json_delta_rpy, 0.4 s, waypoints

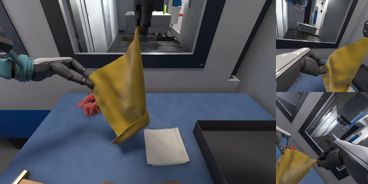R 517 -8 418, 23 9 -97, 94 24 25, 0, tips 11 40 124, 21 45 124, 7 52 127. L 531 144 271, -13 -82 -55, -99 16 -1, 0, tips 14 -42 125, 22 -52 126, 5 -50 125. Base. Head 0 36. Camera 204 0 469, 81 0 -58, 0 -100 0

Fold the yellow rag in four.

{"right": {"position": {"x": 15.0, "y": 10.0, "z": -25.0}, "rotation": {"roll": -5.0, "pitch": 0.6, "yaw": -2.8}, "thumb": {"thumb_x": 8.5, "thumb_y": 30.9, "thumb_z": -14.8}, "index": {"index_x": -2.5, "index_y": -16.1, "index_z": -8.9}, "middle": {"middle_x": -2.0, "middle_y": -14.3, "middle_z": -7.5}}, "left": {"position": {"x": 10.0, "y": 40.0, "z": 40.0}, "rotation": {"roll": 13.3, "pitch": -3.9, "yaw": 2.0}, "grip": 0.01, "thumb": {"thumb_x": 4.5, "thumb_y": -31.5, "thumb_z": -15.5}, "index": {"index_x": -3.0, "index_y": 21.0, "index_z": -10.2}, "middle": {"middle_x": -0.5, "middle_y": 8.9, "middle_z": -5.3}}, "base": {"forward": -0.4, "left": 0.0, "turn_left": 0.0}}
